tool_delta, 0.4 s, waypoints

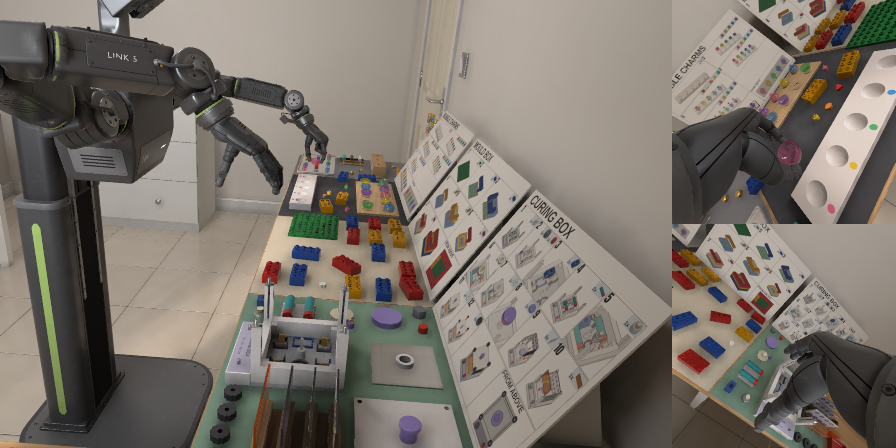R -132 270 850, 0 100 0, 100 0 -2, 81, tips 13 -10 103, 18 89 104, 3 90 105, -11 90 102, -24 88 86. L -34 425 1661, 1 100 0, -91 1 41, 18, tips 13 -18 104, 13 -60 105, 5 -38 53, -8 -35 47, -18 -35 43. Base. Camera 515, 3 36 93, 100 -8 0

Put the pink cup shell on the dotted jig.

R500500500500500500500 L488535524499500500485t501491498i501508499m500500501r500501501l500500500 B500500500
